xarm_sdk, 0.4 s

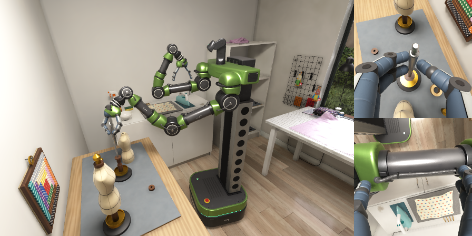R 252 -230 1283, 0 0 -100, 100 0 0, 126, tips 0 -75 146, 12 74 147, -12 74 147. L 769 279 1151, 11 69 -72, 99 -16 0, 10, tips 0 14 145, 12 -13 146, -12 -14 146. Base. Camera 575 1137 1599, -17 -89 -43, -98 21 -5
right.set_servo_cartesian([251.7, -230.1, 1282.7, -179.9, 0.1, 90.0])
right.set_gripper_position(850)
right.move_thumb(0.0, -74.8, 145.6)
right.move_index(11.5, 73.6, 146.7)
right.move_middle(-11.5, 73.6, 146.7)
left.set_servo_cartesian([768.7, 279.3, 1151.0, -179.7, -44.3, 80.8])
left.set_gripper_position(70)
left.move_thumb(0.0, 14.0, 144.7)
left.move_index(11.5, -13.4, 146.2)
left.move_middle(-11.5, -13.6, 145.9)
base.move(0.0, 0.0, 0.0)

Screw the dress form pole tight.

right.set_servo_cartesian([251.8, -229.9, 1282.7, -179.9, 0.0, 90.0])
left.set_servo_cartesian([770.5, 279.0, 1152.5, -180.3, -45.3, 103.3])
left.set_gripper_position(86)
left.move_thumb(0.0, 15.3, 145.2)
left.move_index(11.5, -14.6, 146.3)
left.move_middle(-11.5, -13.8, 145.9)
base.move(0.0, 0.1, 0.0)
